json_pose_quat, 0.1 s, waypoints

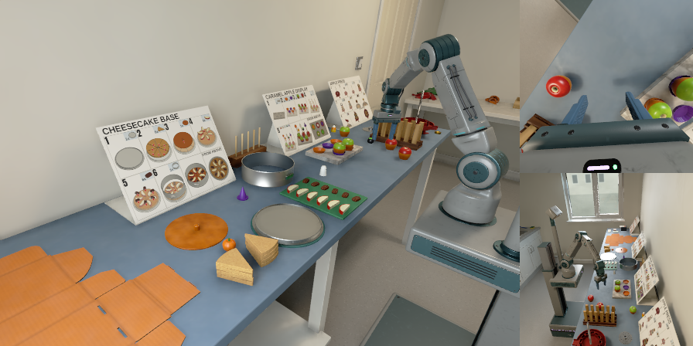R 473 -297 104, 0 0 -100, 67 74 0, 70. Base. Camera 0 1135 544, 58 -70 -42, -76 -65 3
{"arm": {"position": [0.473, -0.297, 0.104], "rotation": [0.001, -0.362, -0.932, 0.001], "gripper": 0.070}, "base": [0.000, 0.000, 0.000]}

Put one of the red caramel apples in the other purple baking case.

{"arm": {"position": [0.405, -0.355, 0.104], "rotation": [0.005, -0.358, -0.934, 0.002]}, "base": [0.000, 0.000, -0.001]}
